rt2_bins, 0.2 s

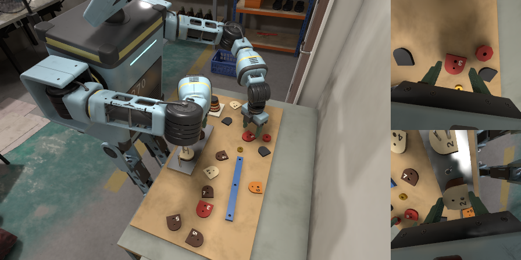R 263 63 110, 1 0 -100, -100 1 -1, 59. L 489 150 59, 0 0 -100, 84 -54 0, 65. Base. Camera 546 -603 840, -27 62 -73, 93 37 -4

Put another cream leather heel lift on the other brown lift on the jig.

0 128 128 128 128 128 129 139 128 128 128 128 128 128 105 128 128 128
